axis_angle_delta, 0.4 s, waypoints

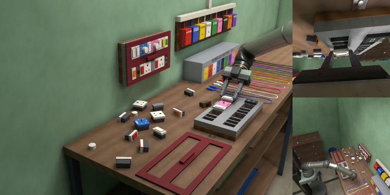R 609 -208 68, 0 77 -63, -100 0 0, 45. Base. Camera 199 909 546, 55 -74 -39, -81 -59 -1

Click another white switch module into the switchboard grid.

position: 0.0 0.0 -1.1; rotation: -1.00 0.05 -0.04 0.7; gripper: 3.5
base: 0.0 0.0 0.0
